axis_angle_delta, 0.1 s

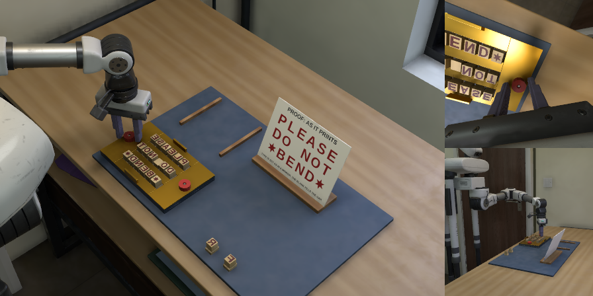R 646 132 42, 0 0 -100, -36 93 0, 34. Base. Camera -46 -636 1036, 56 41 -72, 59 -81 0

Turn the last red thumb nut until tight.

position: 0.0 0.0 0.0; rotation: 0.00 0.01 1.00 31.8
base: 0.0 0.0 0.0
